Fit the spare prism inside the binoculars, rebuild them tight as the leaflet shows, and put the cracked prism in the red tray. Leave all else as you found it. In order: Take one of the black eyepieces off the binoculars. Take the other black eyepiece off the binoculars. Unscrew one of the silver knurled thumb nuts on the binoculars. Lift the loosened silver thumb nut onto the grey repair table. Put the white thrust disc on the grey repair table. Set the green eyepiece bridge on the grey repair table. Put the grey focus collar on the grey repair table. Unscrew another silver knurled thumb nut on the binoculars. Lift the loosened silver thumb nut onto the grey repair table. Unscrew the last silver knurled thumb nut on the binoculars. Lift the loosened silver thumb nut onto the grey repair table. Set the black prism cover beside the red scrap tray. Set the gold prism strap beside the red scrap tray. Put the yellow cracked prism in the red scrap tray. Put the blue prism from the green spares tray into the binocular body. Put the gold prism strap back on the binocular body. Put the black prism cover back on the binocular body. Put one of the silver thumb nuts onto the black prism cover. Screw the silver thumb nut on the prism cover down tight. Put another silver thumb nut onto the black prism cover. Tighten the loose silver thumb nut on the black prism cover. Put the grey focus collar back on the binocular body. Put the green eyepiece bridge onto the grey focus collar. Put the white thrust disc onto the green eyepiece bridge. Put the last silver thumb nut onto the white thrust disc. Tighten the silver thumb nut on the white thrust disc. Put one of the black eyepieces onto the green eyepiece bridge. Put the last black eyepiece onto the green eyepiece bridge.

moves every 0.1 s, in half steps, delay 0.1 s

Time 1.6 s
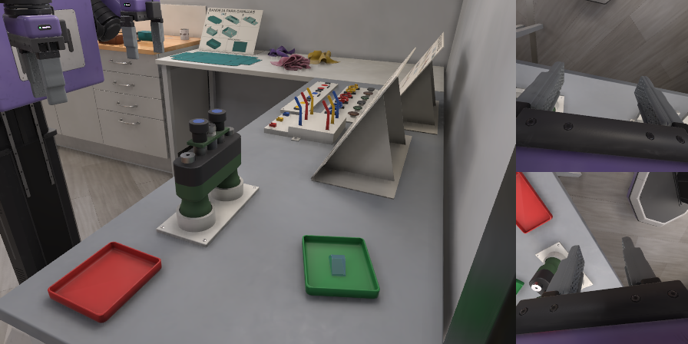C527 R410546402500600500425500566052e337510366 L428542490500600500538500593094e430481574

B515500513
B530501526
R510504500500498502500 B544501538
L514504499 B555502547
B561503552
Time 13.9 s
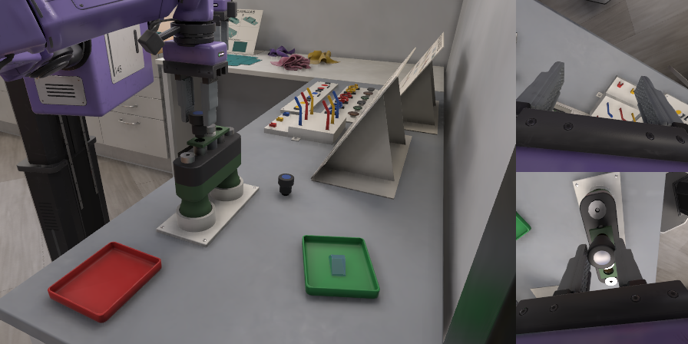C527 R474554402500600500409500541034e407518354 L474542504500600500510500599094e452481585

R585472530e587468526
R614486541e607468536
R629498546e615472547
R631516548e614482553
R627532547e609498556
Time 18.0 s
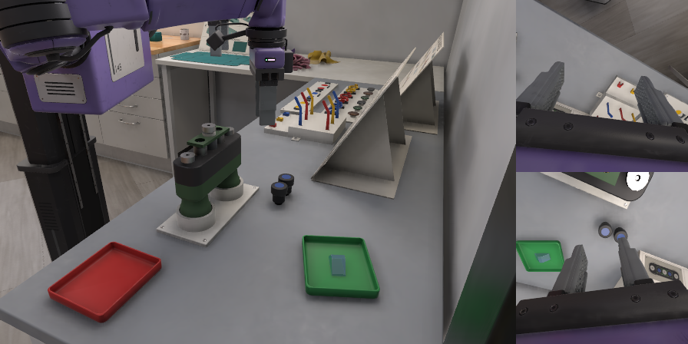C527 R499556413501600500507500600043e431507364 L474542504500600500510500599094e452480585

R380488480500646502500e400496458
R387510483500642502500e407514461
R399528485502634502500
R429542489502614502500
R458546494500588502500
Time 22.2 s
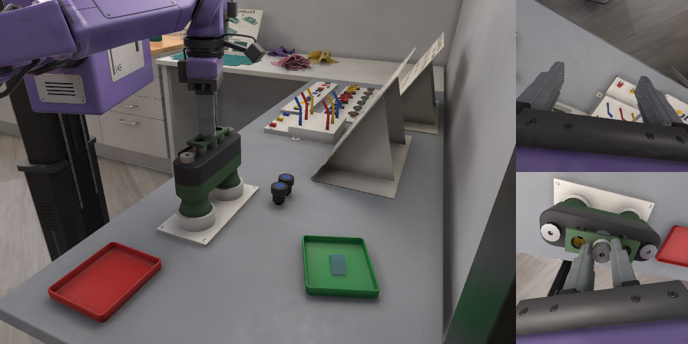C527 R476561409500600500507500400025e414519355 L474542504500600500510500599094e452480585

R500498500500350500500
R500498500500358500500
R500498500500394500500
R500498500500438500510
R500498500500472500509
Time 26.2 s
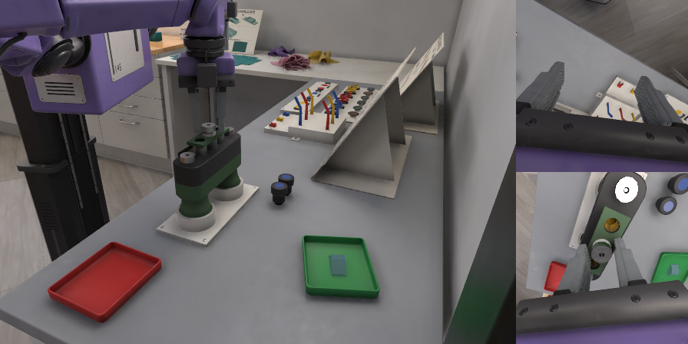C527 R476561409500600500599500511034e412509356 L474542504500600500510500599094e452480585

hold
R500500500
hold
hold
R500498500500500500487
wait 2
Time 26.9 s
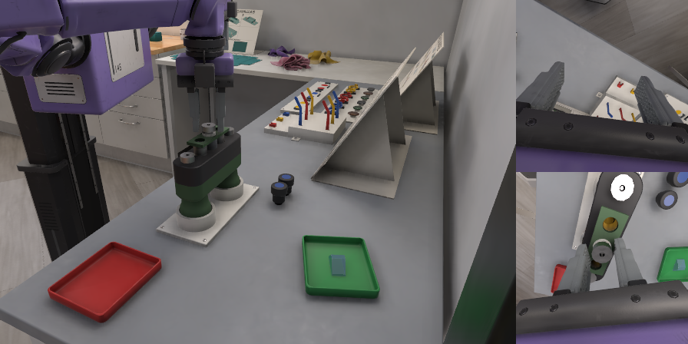C527 R476561409500600500600500508032e412509356 L474542504500600500510500599094e452480585

hold
R500500500500474500500
R500500500500432500494
R500498500500388500500e504514497
R500498500500362500500
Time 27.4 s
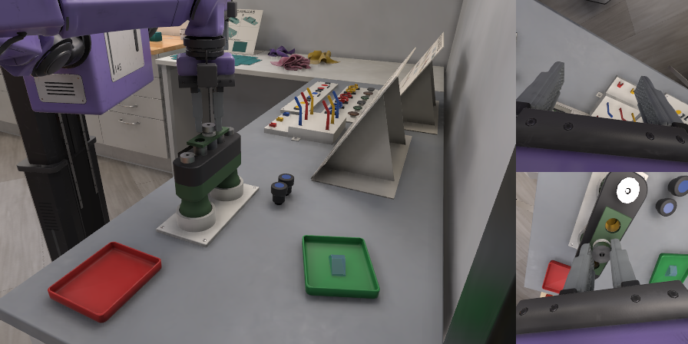C527 R476561409500600500597500525025e412509356 L474542504500600500510500599094e452480585

R500498500500350500500
R500498500500346500500
R500498500500344500500
R500498500500344500500e504518497
R500498500500342500500
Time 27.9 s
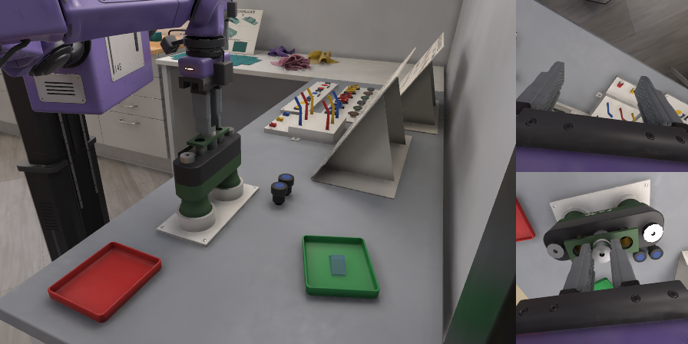C527 R476561409500600500523500597025e412512355 L474542504500600500510500599094e452480585

R500498500500342500500
R500498500500342500500
R500498500500344500500
R500498500500344500500
R500498500500344500500
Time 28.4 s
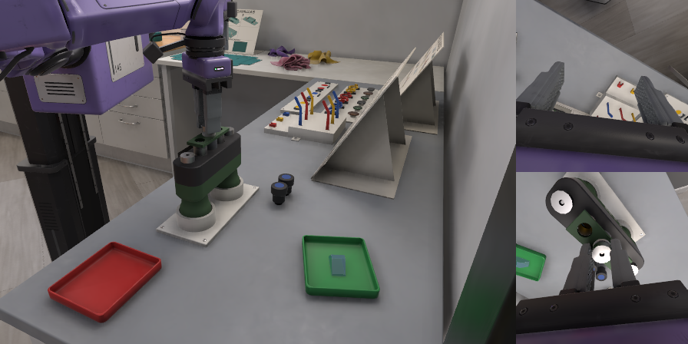C527 R476561409500600500429500570025e413515355 L474542504500600500510500599094e452480585

R500498500500342500500
R500498500500342500500e504514499
R500498500500342500500
R500498500500344500500
R500498500500344500500
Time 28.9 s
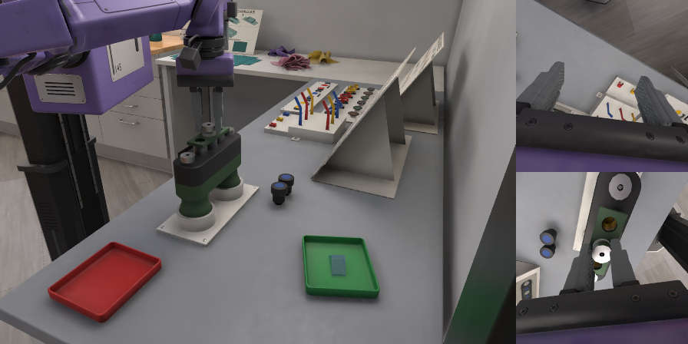C527 R476561409500600500401500485025e413516355 L474542504500600500510500599094e452480585

R498498500500344500500
R498498500500344500500
R498498500500342500500
R500498500500342500500e504514499
R500498500500342500500
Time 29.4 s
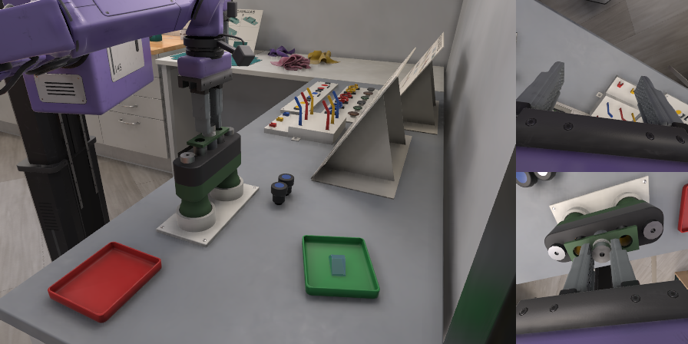C527 R476561409500600500471500404025e414518355 L474542504500600500510500599094e452480585

R500498500500344500500
R500498500500344500500
R500498500500344500500
R500498500500342500500
R500498500500368500500
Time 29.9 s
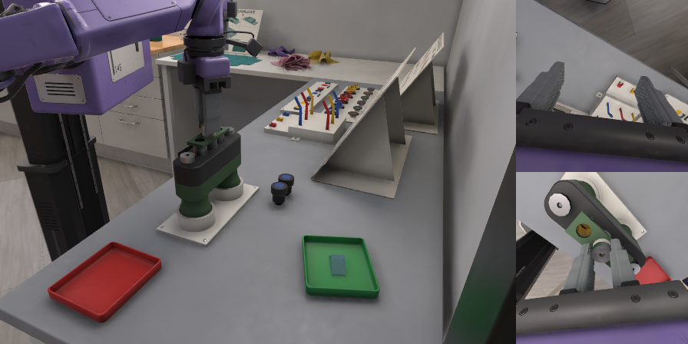C527 R476561409500600500559500419025e414520355 L474542504500600500510500599094e452481585

R500498500500410500500
R500498500500454500510
hold
hold
hold
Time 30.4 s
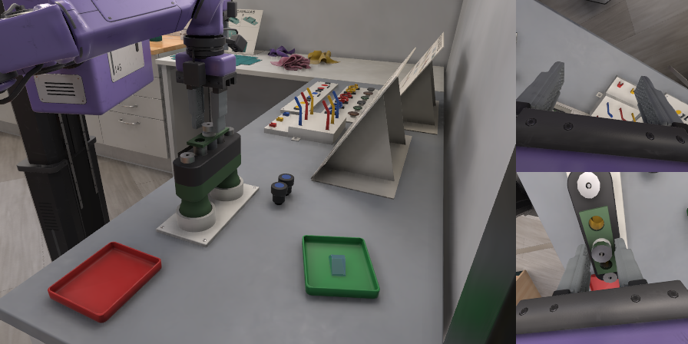C527 R476561409500600500590500457035e414520355 L474542504500600500510500599094e452481585

R500500500500524500500
R500500500500568500500e502504500
R500500500500612500500
R498500500500640500500
R498500500500650500500
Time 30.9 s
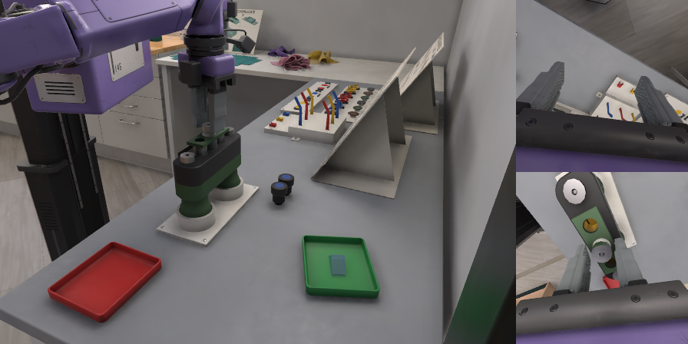C527 R476561409500600500563500422035e414520355 L474542504500600500510500599094e452480585

R500500500500654500500
R500500502500656500500
R500500500500658500500
R500500500500656500500
R500500500500656500500e498494500
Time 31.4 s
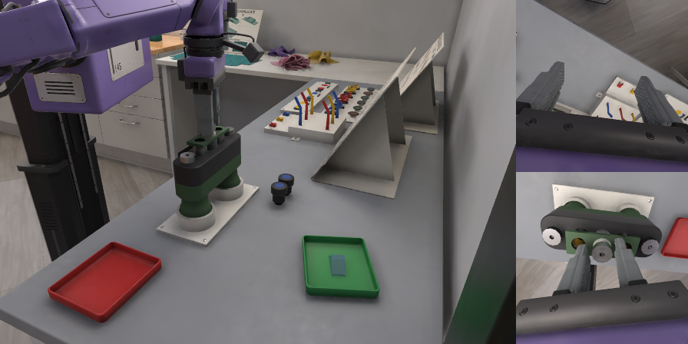C527 R476561409500600500467500406035e414518355 L474542504500600500510500599094e452480585

R500500500500656500500
R500500500500658500500
R500498500500658500500
R500498500500658500500
R498500500500656502500
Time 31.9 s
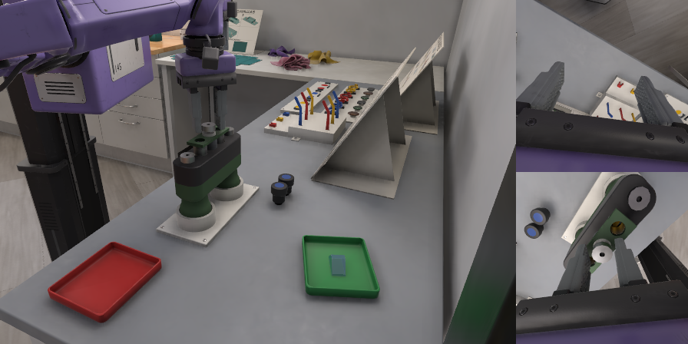C527 R476561409500600500402501480035e413516355 L474542504500600500510500599094e452480585

R498500500500656502500e500494502
R500500500500656502500
R500500502500656500500
R500500500500656500500
R500500500500656500500
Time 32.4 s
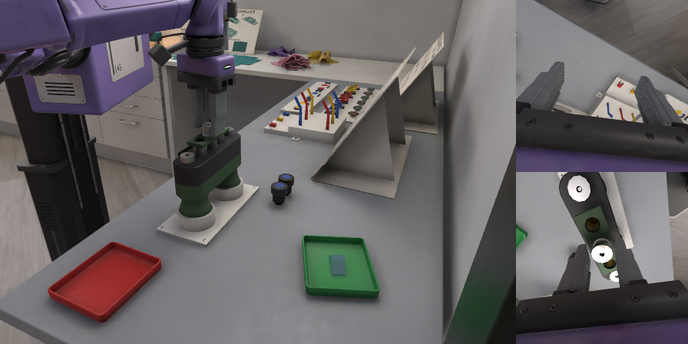C527 R476561409500600500432500573035e413515355 L474542504500600500510500599094e452481585

R500500500500658500500
R500498500500658500500e500492502
R500500500500658500500
R500500500500656500500
R500500500500656500500
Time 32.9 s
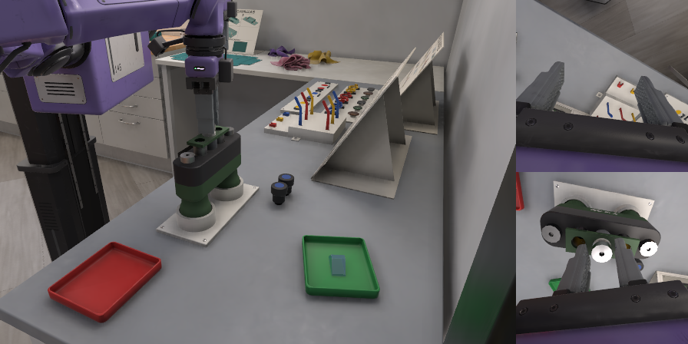C527 R476561409500600500518500598035e412513355 L474542504500600500510500599094e452480585

R500500500500656500500
R500498500500656500500e498486502
R500500500500656500500
R498500500500632500500
R500500500500590500500
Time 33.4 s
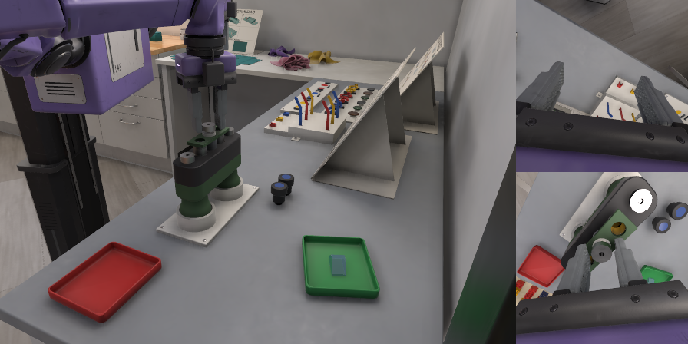C527 R476561409500600500596500528035e412510356 L474542504500600500510500599094e452480585

hold
hold
hold
hold
hold
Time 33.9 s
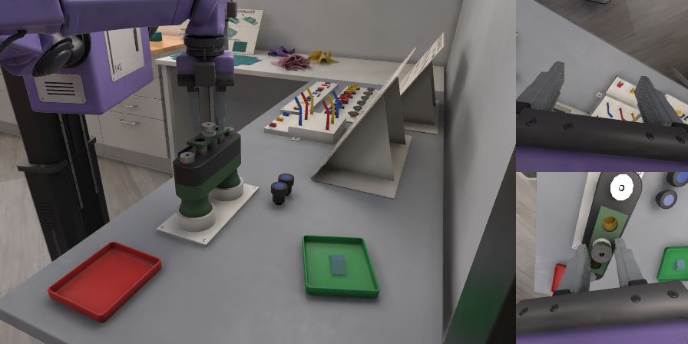C527 R477561409500600500600500508035e412509356 L474542504500600500510500599094e452480585

R498500500500500500486
hold
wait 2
R500500500500492500496
R500500500500454500500
R500500500500410500500e501516496
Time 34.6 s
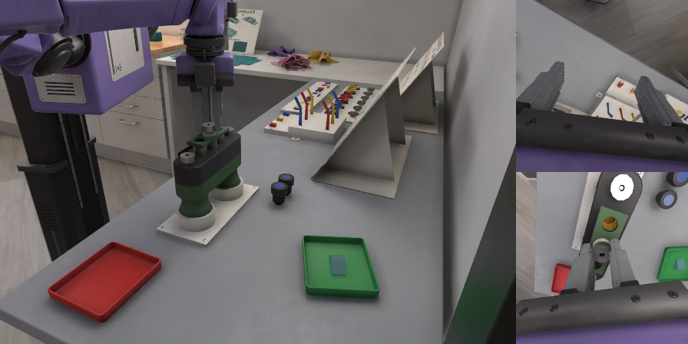C527 R476561409500600500600500510024e412509356 L474542504500600500510500599094e452480585

R500500500502372500500
R500500500502354500500
R500500500500346500500
R500500500500344500500
R500500500500344500500
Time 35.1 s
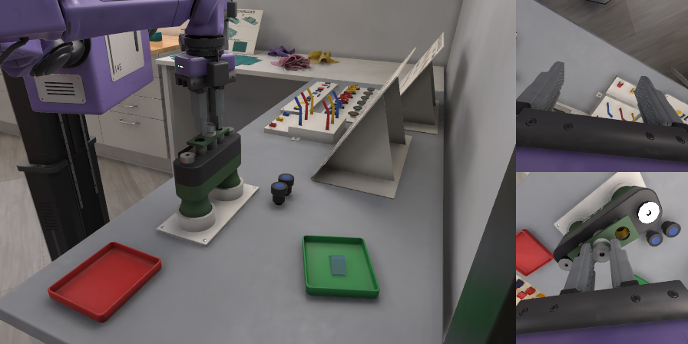C527 R476561409500600500560500580024e412512355 L474542504500600500510500599094e452480585

R500500500500344500500e504516497
R500500500500344500500
R500500500500344500500
R500500500500342500500
R500500500500342500500
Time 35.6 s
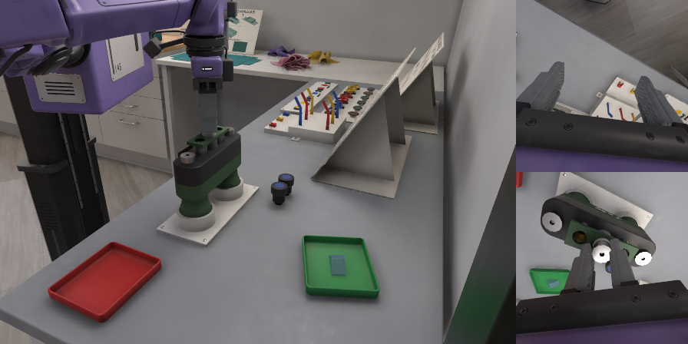C527 R476561409500600500473500596024e413514355 L474542504500600500510500599094e452480585

R500500500500342500500
R500500500500344500500e504514499
R500500500500344500500
R500500500500344500500
R500500502500342500500
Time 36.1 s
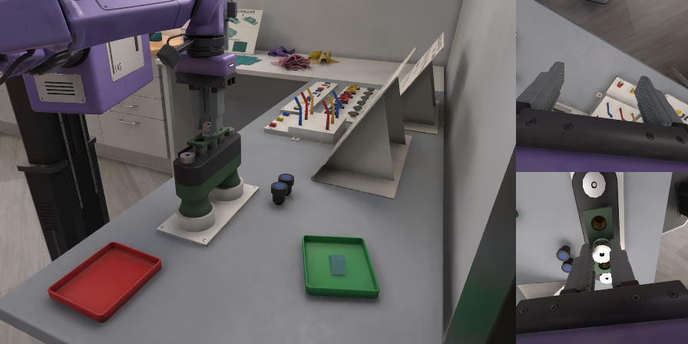C527 R476561409500600500403500526024e413516355 L474542504500600500510500599094e452480585

R500500502500342500500
R500500500500342500500
R500500500500344500500
R500500500500344500500e504518499
R498500500500344500500
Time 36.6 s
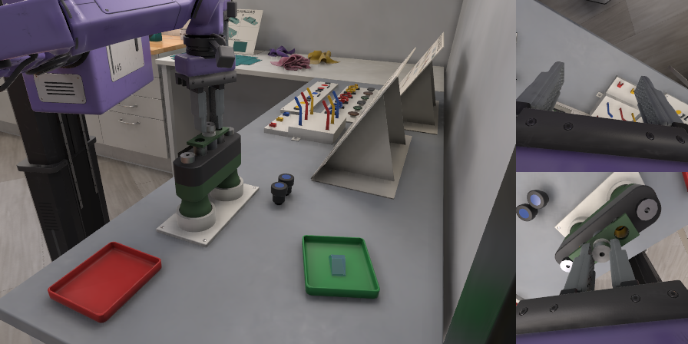C527 R476561409500600500428500431024e414517355 L474542504500600500510500599094e452480585

R500500500500342500500
R500500500500342500500
R500500500500342500500
R500500500500344500500
R500500500500344500500
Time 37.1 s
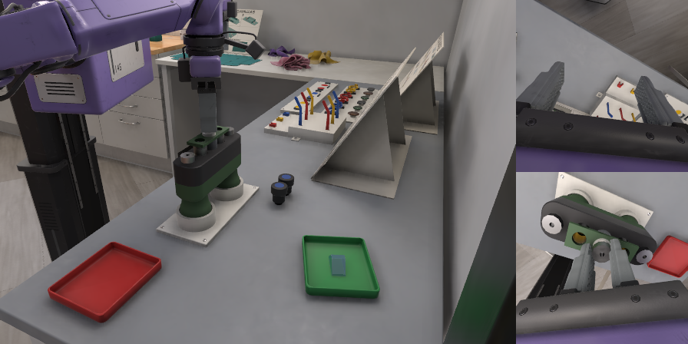C527 R476561409500600500523500403024e414520355 L474542504500600500510500599094e452480585

R500500500500352500500
R500502500500388500500
R500502500500434500510
R500502500500470500500
hold
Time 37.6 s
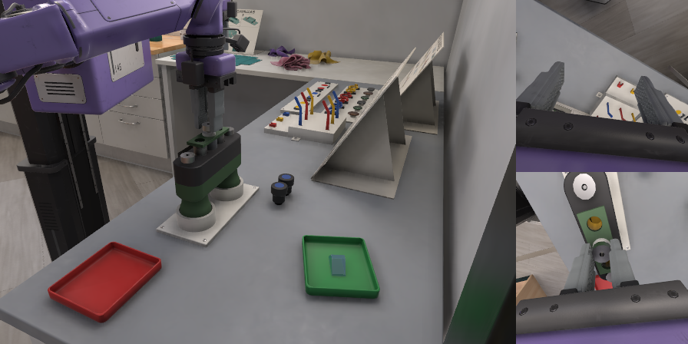C527 R476561409500600500588500453033e414520355 L474542504500600500510500599094e452480585

hold
R498498500500506500500
R498498500500542500500
R500500500500584500500e502498502
R500500500500618500500
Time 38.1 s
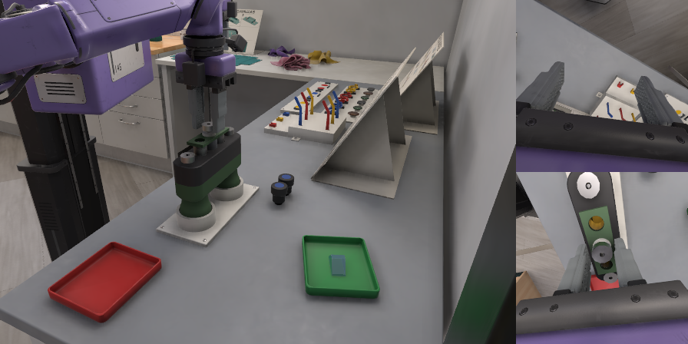C527 R476561409500600500586500449034e414520355 L474542504500600500510500599094e452480585

R500500502500636500500
R500500502500642500500
R500500500500644500500
R500498500500644500500
R500498500500646500500e500498500
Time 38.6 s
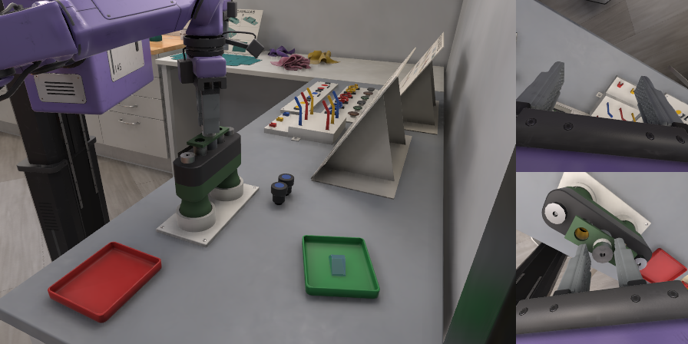C527 R476561409500600500525500403034e414519355 L474542504500600500510500599094e452480585

R500500500500646500500
R500500500500646500500
R500500500500644500500
R500500500500644500500
R498500500500644500500
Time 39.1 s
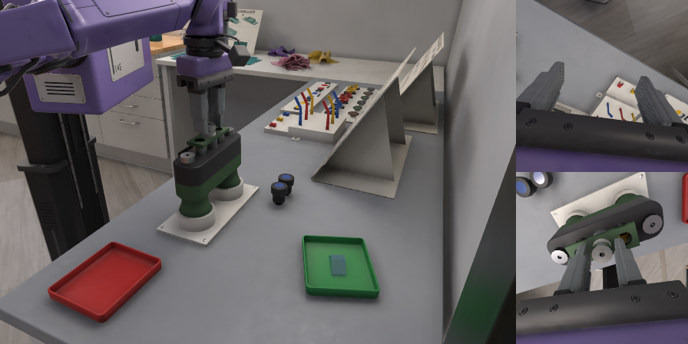C527 R476561409500600500435500424034e414518355 L474542504500600500510500599094e452480585

R500500500500646500500
R500500500500646500500
R500500500500646502500
R500500500500644502500e500496500
R500498500500644500500
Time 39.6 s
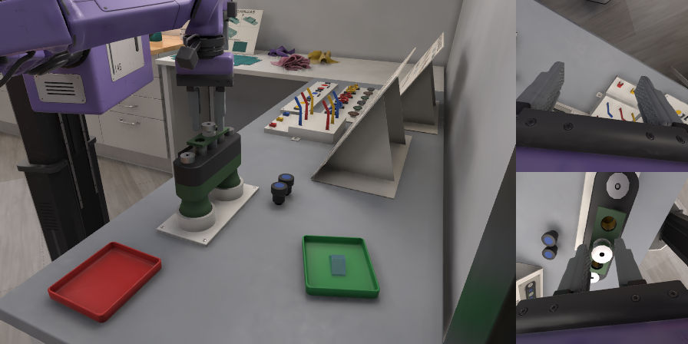C527 R476561409500600500402500518034e413515355 L474542504500600500510500599094e452480585

R500498500500644500500
R500500500500646500500
R500500500500646500500
R500500500500638500500
R500500500500602500500
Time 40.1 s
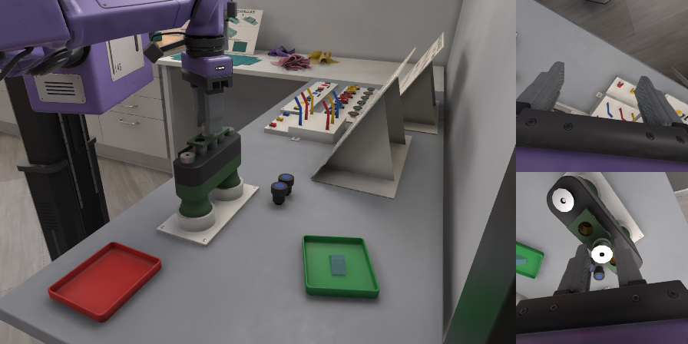C527 R476561409500600500457500591034e413514355 L474542504500600500510500599094e452480585

R498500500500562500500
R498500500
hold
hold
hold
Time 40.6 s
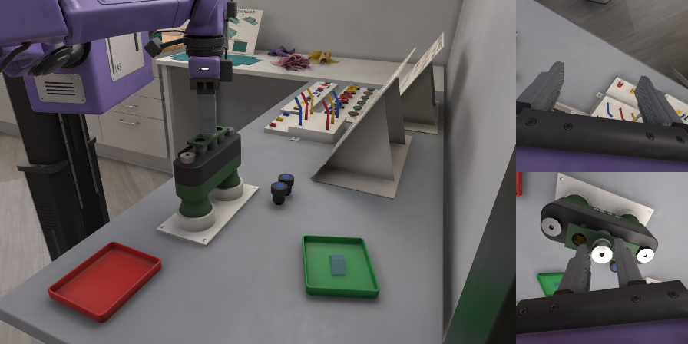C527 R476561409500600500492500600034e412513355 L474542504500600500510500599094e452480585

hold
R500500500500500500487
hold
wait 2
R500500500500492500494
R500500500500458500500
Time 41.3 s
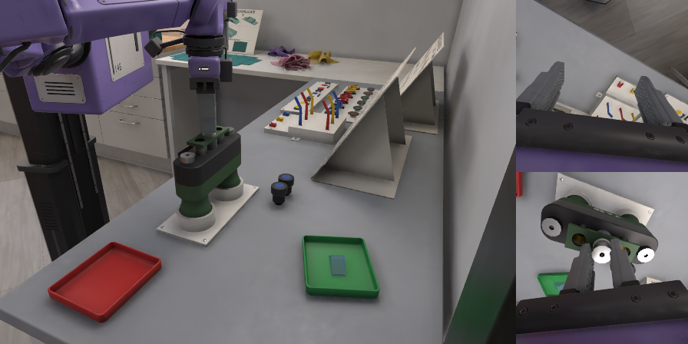C527 R476561409500600500492500600025e412513355 L474542504500600500510500599094e452480585

R500500500500416500500e504512499
R500500500500382500500
R500500502500366500500
R500500502500360500500
R500500502500358500500
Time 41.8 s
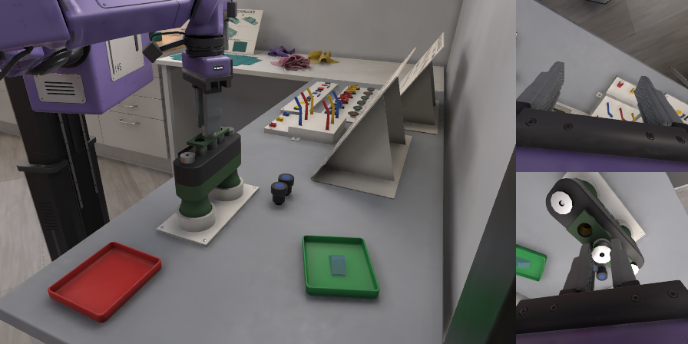C527 R476561409500600500431500572025e413515355 L474542504500600500510500599094e452480585

R500500502500356500500
R500500502500356500500
R500500502500356500500e504514499
R500500502500356500500
R500500502500356500500
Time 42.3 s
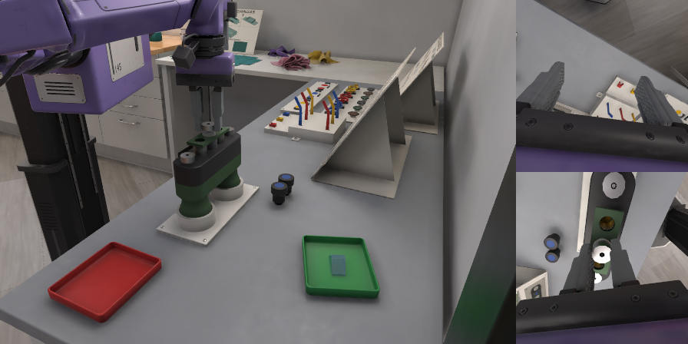C527 R476561409500600500400500496025e413516355 L474542504500600500510500599094e452480585

R500498500500356500500
R498498500500358500500
R500498500500358500500
R500498500500356500500
R500500500500356500500e504514499
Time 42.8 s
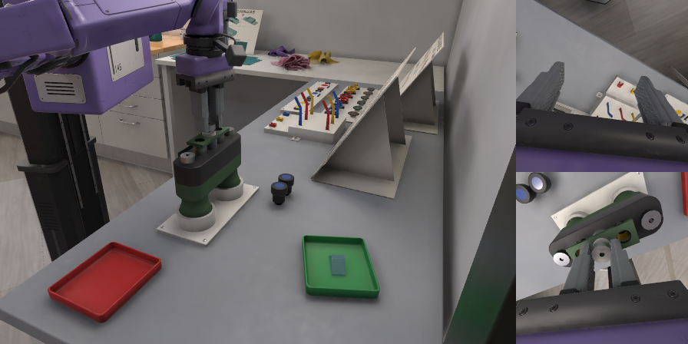C527 R476560409500600500452500412025e414518355 L474542504500600500510500599094e452480585

R500500500500356500500
R500500500500356500500
R500500500500356500500
R500498500500364500500
R498496500500398500500
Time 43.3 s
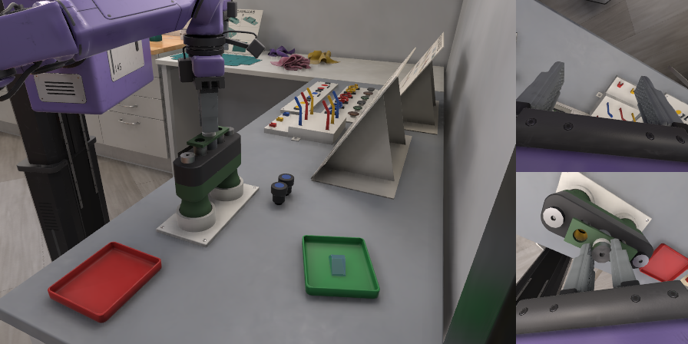C527 R476561409500600500535500406025e414519355 L474542504500600500510500599094e452480585

R500490500
R500484500
R500480500
R500482502
hold
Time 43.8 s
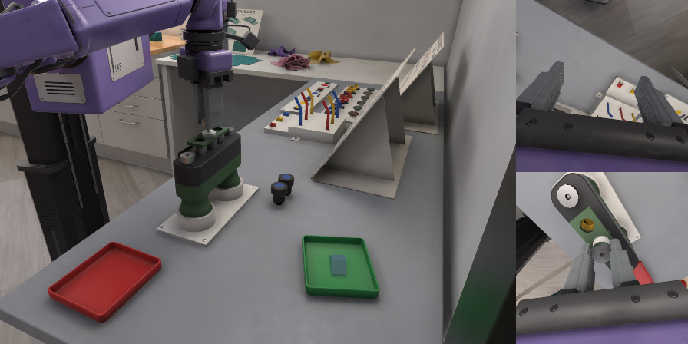C527 R476558409500600500565500424024e414519355 L474542504500600500510500599094e452480585

hold
hold
hold
R507480497500532500500
R519466492500568500500
R540462484500604500500e524480510
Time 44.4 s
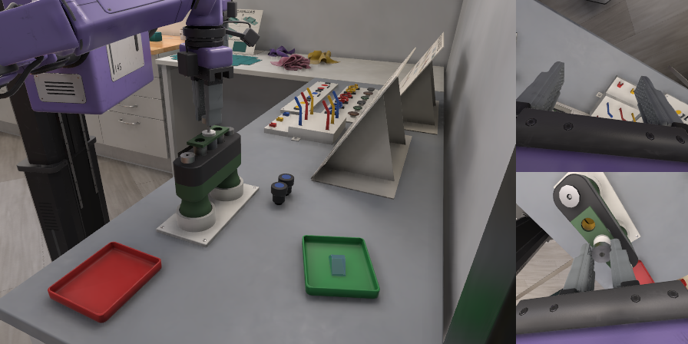C527 R477557409500600500563500422024e415519355 L474542504500600500510500599094e452480585

R561474476500626500500e533482512
R576490469500638500500e540486515
R581504466500642500500
R581516466500644498500
R577530469498644498500
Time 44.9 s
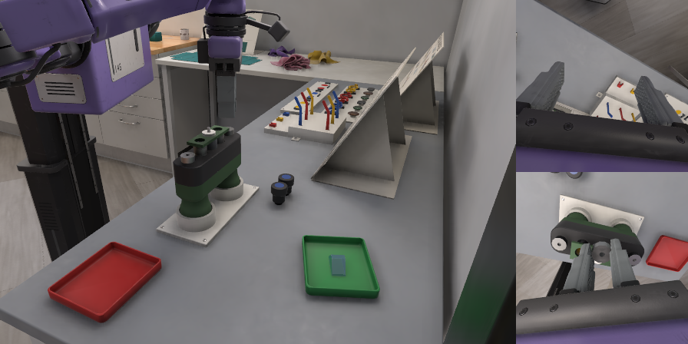C527 R489553405499600500481500402024e422515358 L474542504500600500510500599094e452480585

R570544472498646498500
R563558476498646498500e529498513
R549572480500646498500e524508510
R538582485500646498500
R522588490500646498500
